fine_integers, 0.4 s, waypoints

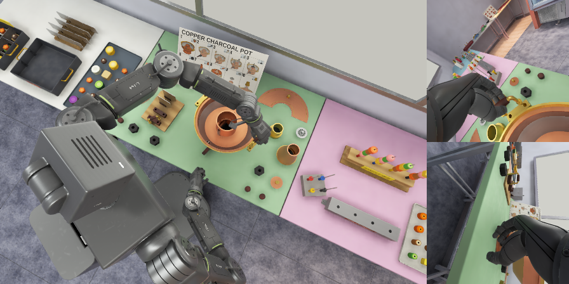R 283 -32 51, 67 -8 -74, 15 99 3, 28, tips 13 19 105, 20 60 106, 5 60 106, -8 34 55, -18 33 50. L 534 -71 232, -1 1 -100, -16 99 1, 10, tips 12 -27 104, 20 -49 106, 6 -49 105, -8 -35 47, -19 -35 43. Base. Camera 221 -183 1228, 16 21 -96, 78 -62 0
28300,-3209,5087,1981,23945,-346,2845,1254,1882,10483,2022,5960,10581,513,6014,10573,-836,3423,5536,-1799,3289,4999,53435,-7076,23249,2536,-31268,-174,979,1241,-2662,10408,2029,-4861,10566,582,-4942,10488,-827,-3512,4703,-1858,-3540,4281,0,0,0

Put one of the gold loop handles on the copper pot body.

28279,-3139,5089,1969,23947,-370,2891,1271,1889,10485,2017,6044,10577,510,6021,10570,-838,3425,5551,-1776,3291,5001,53360,-7194,22276,2513,-31344,-129,0,1476,-4838,9611,1787,-3710,10129,482,-3958,9984,-832,-3523,4681,-1833,-3546,4289,-4,-4,-2
